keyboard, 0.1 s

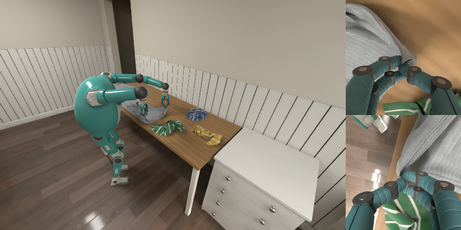R -247 763 1210, 0 100 -1, 42 0 91, 0, tips 0 -3 141, 12 7 145, -12 4 144. L -48 761 1417, 1 100 -1, 97 -1 -26, 0, tips 0 1 142, 12 -8 146, -12 -1 144. Base. Camera 1666, 2 52 85, 100 -5 0

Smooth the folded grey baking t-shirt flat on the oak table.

R> a2 s4 q1 L> d3 w1
